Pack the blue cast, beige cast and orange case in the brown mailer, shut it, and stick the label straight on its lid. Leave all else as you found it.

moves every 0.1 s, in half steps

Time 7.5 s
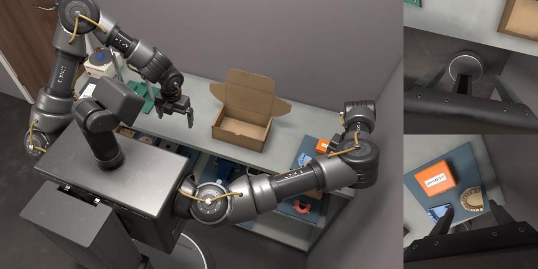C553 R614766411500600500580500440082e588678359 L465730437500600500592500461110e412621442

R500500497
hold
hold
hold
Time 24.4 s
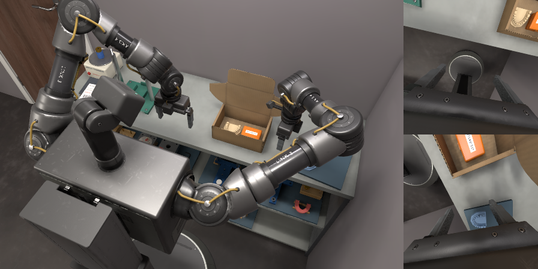C553 R568756431500600500550500587082e580667376 L465730437500600500592500461110e412621442

R581528451500510500500
R579534458500510500500e521518455
R576536464499510499500
R562530472499508499500
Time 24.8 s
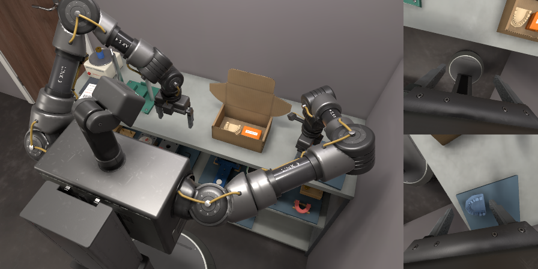C553 R585763422500600500556500583082e585672365 L465730437500600500592500461110e412621442

R543524481500506500500
R524514491
R510504496
hold
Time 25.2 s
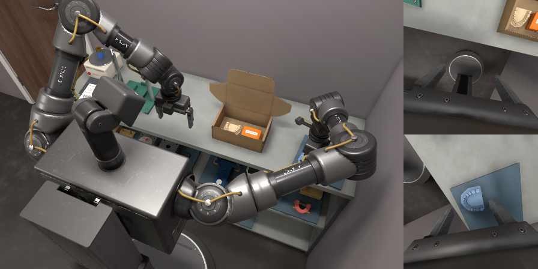C553 R590766420499600500558500582082e587675363 L465730437500600500592500461110e412621442

hold
hold
hold
R503518500
R506538500
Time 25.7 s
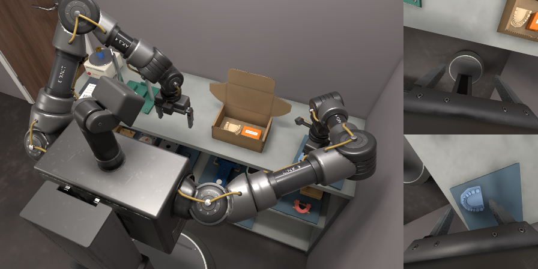C553 R590767420500600500558500582082e587675363 L465730437500600500592500461110e412621442

R503548500
R503546500
R500538500
R500524500
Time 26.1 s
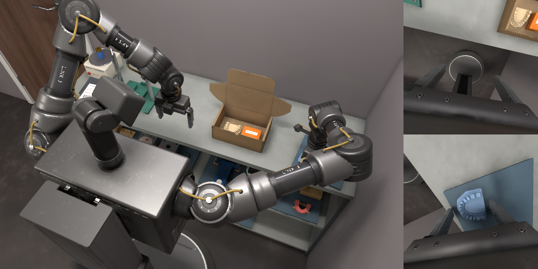C553 R591777420500600500558500582082e587681365 L465730437500600500592500461110e412621442

R500512500
hold
hold
R499498499500502500468
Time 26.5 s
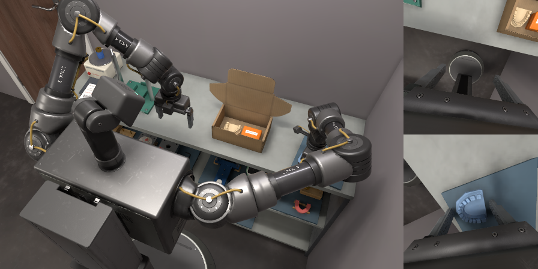C553 R591779420500600500558500582082e587682365 L465730437500600500592500461110e412621442

hold
R500500500
hold
hold
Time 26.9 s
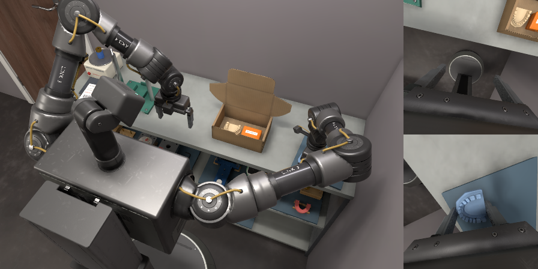C553 R591778420500600500558500581063e587682365 L465730437500600500592500461110e412621442

hold
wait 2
R499476501 L500500500500456500500
R496448504500498500500 L500500500500410500500
R480434511500496500500e493458501 L499500501500396500500e497508514
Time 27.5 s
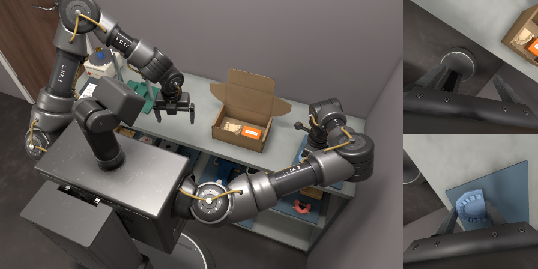C553 R590771420500600500558500582063e587679364 L465730437500600500600500503110e412622443

R461434520499496499500 L497498500500394500500
R441446534499494499500 L499500499500394500500
R425462543500490500500 L500500500500394500500e497508511
R421474547500490500500 L500500503500396500500
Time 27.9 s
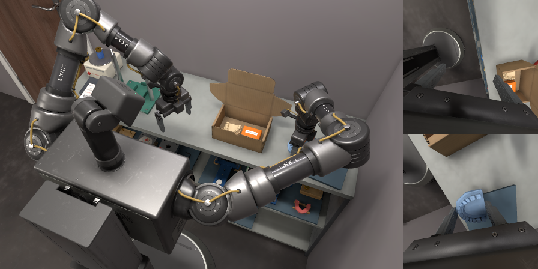C553 R576761428501600500553500585063e584672370 L465730437500600500568500574110e411624446

R418474550500490500500 L500500500500394500500
R419478551499490501500 L499500499500394500500e498510513
R421484553499490501500 L497500500500394500500
R422490557501490501500e458486564 L500500500500394500500
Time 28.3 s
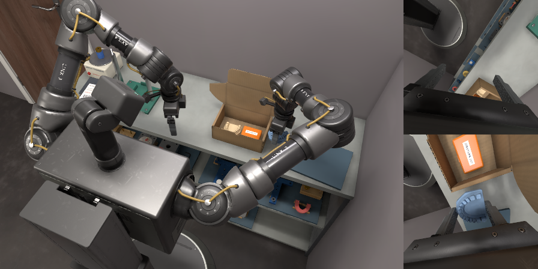C553 R559757440500600499546500589063e577668383 L465730437500600500494501600110e411627449

R423494559501490501500 L500500500500396500500
R423494561500488500500 L500500500501394501500e501508507
R426498559500490500500 L499500499500394500500
R442498546503492500500 L499500499500396500500
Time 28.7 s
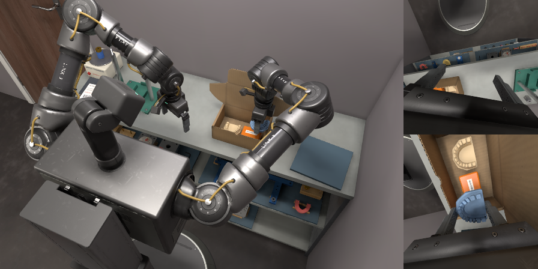C553 R543756453500600500539500592063e566667398 L465730437500600500424501565110e410629452

R459500533 L500500500500402500500e501508507
R480500516500498500500 L501500499500440500500
R494500505 L501500499500480500500
R499498501
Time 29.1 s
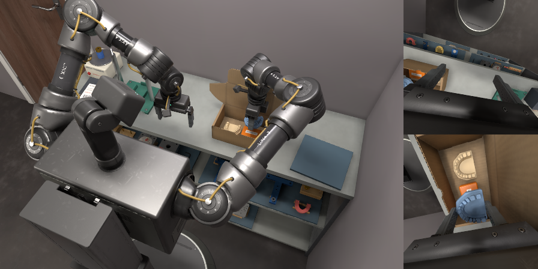C553 R539756456500600500538500593063e561667403 L465730437500600500405500533110e410630453

hold
hold
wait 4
R501500499
hold
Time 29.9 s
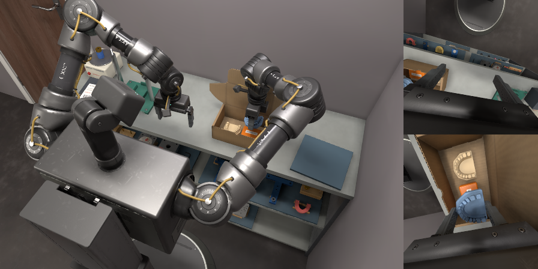C553 R539756456500600500538500593063e561667403 L465730437500600500406500533110e410630453

hold
hold
R499526499
R499552499
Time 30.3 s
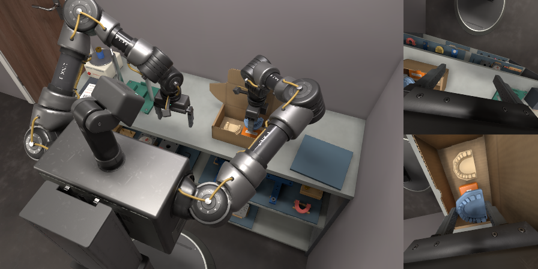C553 R539760456500600500538500593063e562669403 L465730437500600500406500533110e410630453

R501566499
R503562500
R500548500
R499528499500500500510 L499498499
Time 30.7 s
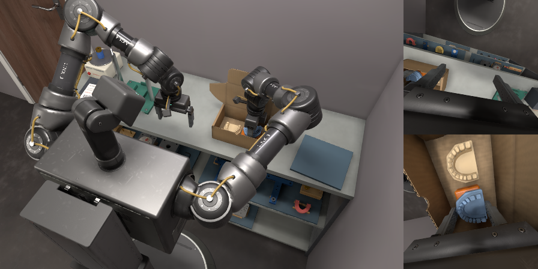C553 R539772456500600500538500593063e562677405 L465730437500600500406500533110e410630453

R499512499
Re500498500
hold
R500500500
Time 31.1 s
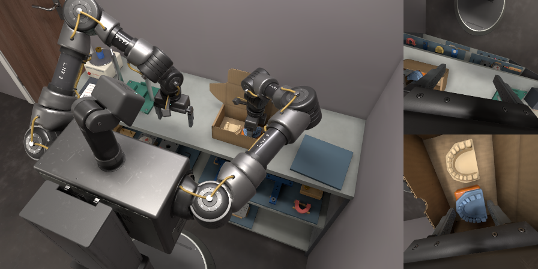C553 R539773456500600500538500593073e562678405 L465730437500600500406500533110e410630453

hold
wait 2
R500496500 L500496500
R500482500e501480499 L500484500e501484499
R500466500e501462499 L500466500e501466499
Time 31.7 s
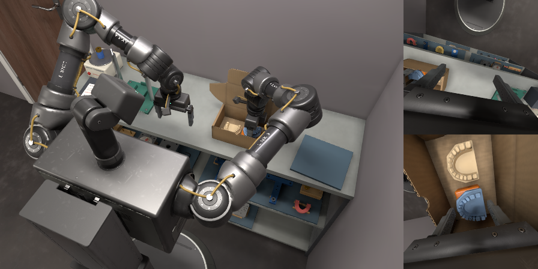C553 R539772456500600500538500593073e562676405 L465728437500600500406500533110e410629453

R500454500e501454499 L499452499e500454497
R499446499e501450499 L499446499e497452497
R499448499e501452499 L500450500e499454499
R500454500e501454499 L500454500e501456499
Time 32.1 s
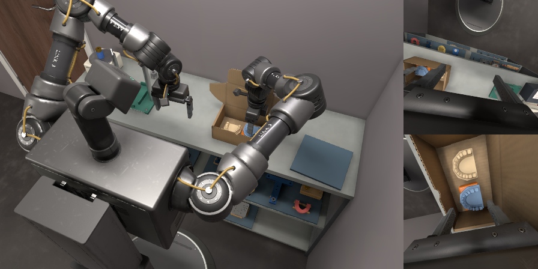C553 R539759455500600500538500593073e562666405 L465716437500600500406500533110e410618452

R501460501e500458500 L500460500e503458500
R500470500e500464500 L500470500e506464503
Le506480503
R500498500 L499498499
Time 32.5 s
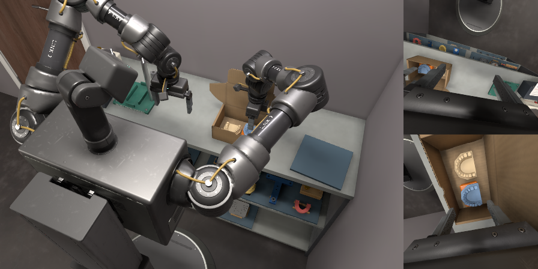C553 R539755455500600500538500593073e562659405 L465711437500600500406500533110e411611453

L500500500
hold
hold
hold
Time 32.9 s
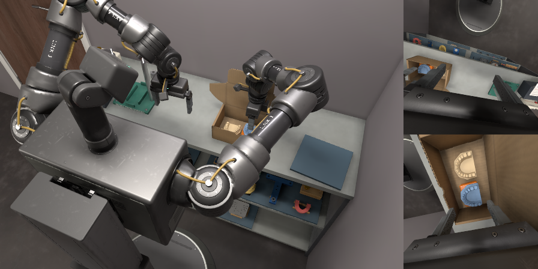C553 R539754456500600500538500593073e562659405 L465711437500600500406500533110e410611453

B492500501
B477500503
B463500505
B458500506
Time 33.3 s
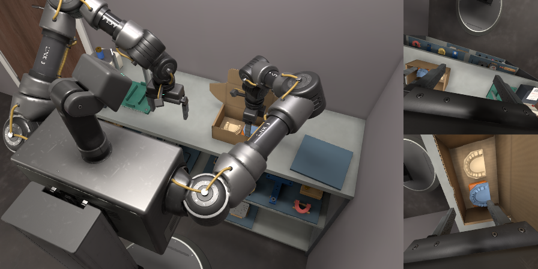C553 R534755447500600499537501593073e558659398 L460711428500600499405500532110e406611444

B463500506
B475500504
hold
R506512516499500501500
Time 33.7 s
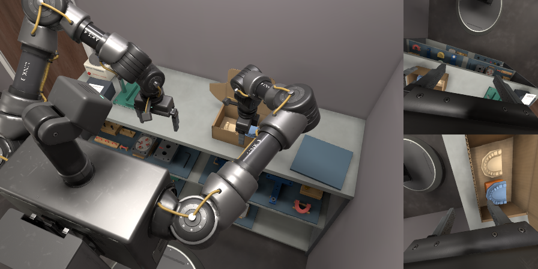C553 R529754439500600500536500593073e553659389 L455710418501600500405501531110e401611433

hold
hold
hold
hold
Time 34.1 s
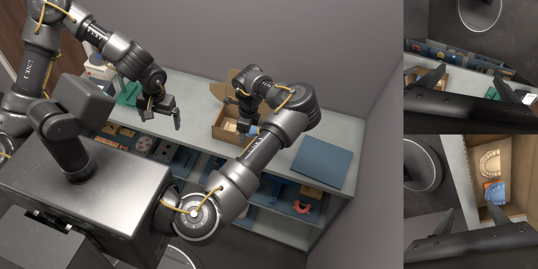C553 R529754439500600500536500593073e553659389 L455710419500600500405500531110e401611434

hold
hold
R508500506508498500463 L518500516498496491460
R514494504520496501500 L531496526495492483460
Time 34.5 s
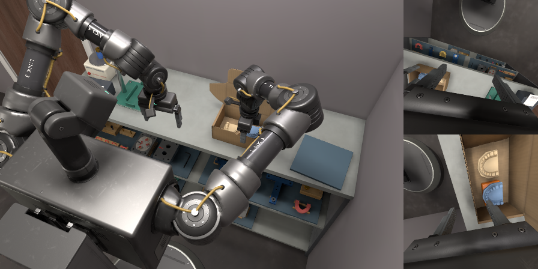C553 R531754440500600505535496594062e554659388 L458711422505600498405505529099e400612435

R520492507528494501500 L544496536493488477460
R524494511534492502500 L557496548493484471460
R528496513537492502500 L564498553492484470460
R529496511537492502500 L564496555493484469460
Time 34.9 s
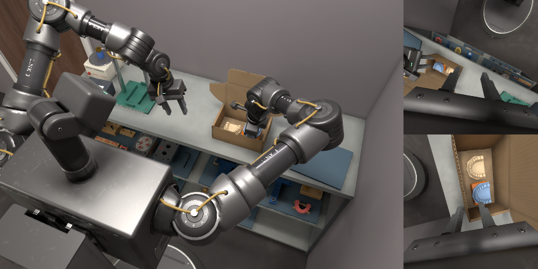C553 R536753442498596530530472591036e565661376 L471710432526596494405526518042e395619443

R526494511537492502500 L561494552493484469460e476536533
R525492513540490502500 L561492552492484467466e477540531
R525494513538490503500 L561492552492484467500e480546532
R525496513537492502500 L563494554492484467500e483550532
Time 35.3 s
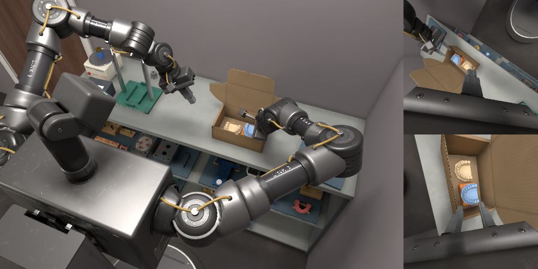C553 R542752445494584555525448582036e575667361 L484709443548587493413549504000e390628450

R525496515537492502500 L561494555492484467500e487550528
R522498515537490502500 L561492555492484467500
R523500514538492503500 L561490555492484467500
R523500514540492502500 L561490552492484467500
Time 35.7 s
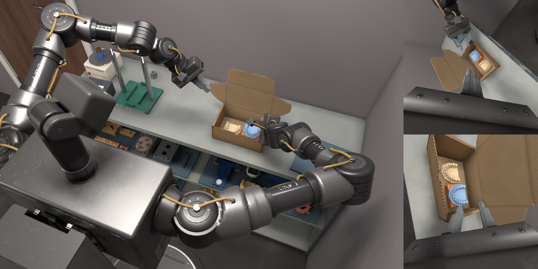C553 R547751448489566575521428566036e580676347 L497707456568573494427568491000e389639456

R522502515538492500500e508544461 L561490552492484467500
R519502515537492502500e503540473 L561490555492484467500
R515504513532492503500 L560490557492484467500
R512504510525494501500 L558490555492484467500
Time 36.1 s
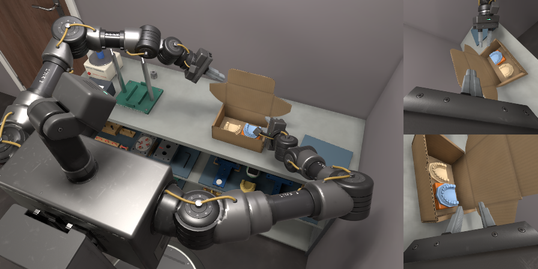C553 R551752451484545588518414548036e581685341 L510705468584555499446582478000e390653459

R507502505516496499500 L558490552492484467500
L560490551492484467500
L561496547492484467500e537566496
L562502541493484469500
